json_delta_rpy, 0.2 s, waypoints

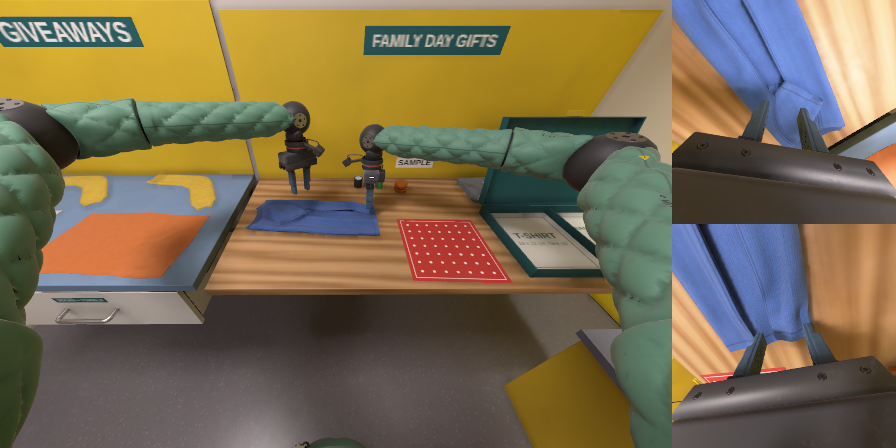R 803 -118 45, -18 0 -98, 98 -12 -18, 52. L 787 115 111, -15 0 -99, -66 74 10, 40. Base. Head 0 40. Camera 149 0 502, 76 0 -65, 0 -100 0

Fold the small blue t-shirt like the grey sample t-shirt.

{"right": {"position": {"x": -8.3, "y": -0.1, "z": 6.5}, "rotation": {"roll": -0.4, "pitch": -2.0, "yaw": -8.0}}, "left": {"position": {"x": 7.3, "y": -13.8, "z": -3.6}, "rotation": {"roll": -1.0, "pitch": 0.5, "yaw": -5.0}}, "base": {"forward": 0.0, "left": 0.2, "turn_left": 0.0}}
